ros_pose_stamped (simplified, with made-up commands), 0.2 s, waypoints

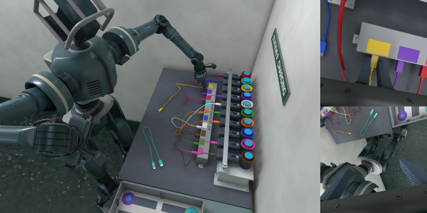R 355 -313 469, -28 52 -81, 14 -81 -57, 110. L 377 597 43, 32 10 -94, 30 -95 0, 14. Base. Camera 753 -562 1012, -38 61 -69, 85 52 -1
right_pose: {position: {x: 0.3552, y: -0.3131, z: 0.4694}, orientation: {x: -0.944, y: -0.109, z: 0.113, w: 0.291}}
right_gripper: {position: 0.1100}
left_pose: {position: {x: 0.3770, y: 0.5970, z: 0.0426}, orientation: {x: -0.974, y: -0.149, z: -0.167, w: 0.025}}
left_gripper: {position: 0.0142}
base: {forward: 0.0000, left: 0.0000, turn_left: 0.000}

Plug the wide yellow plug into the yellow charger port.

right_pose: {position: {x: 0.3555, y: -0.3131, z: 0.4694}, orientation: {x: -0.944, y: -0.109, z: 0.113, w: 0.291}}
left_pose: {position: {x: 0.3781, y: 0.5966, z: 0.0425}, orientation: {x: -0.974, y: -0.148, z: -0.170, w: 0.025}}
left_gripper: {position: 0.0002}
base: {forward: 0.0002, left: 0.0001, turn_left: 0.000}
